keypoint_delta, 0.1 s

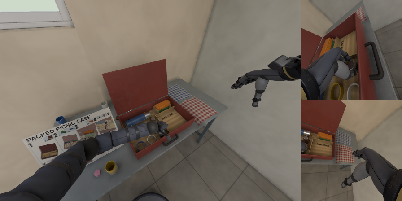R 394 264 334, 0 100 0, -5 0 100, 96, tips 15 -12 123, 21 106 124, 4 106 125, -13 107 122, -28 104 102. L 87 673 397, 2 100 4, -62 4 -78, 14, tips 15 -27 124, 15 -68 125, 7 -44 63, -10 -43 56, -22 -42 51. Base. Head -3 42. Camera 733, 0 67 75, 100 0 0

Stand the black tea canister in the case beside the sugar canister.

R500500500t500500500 L500501500497499497503499504t500503500i500497500m500500500r500501500l501500500 B500500500
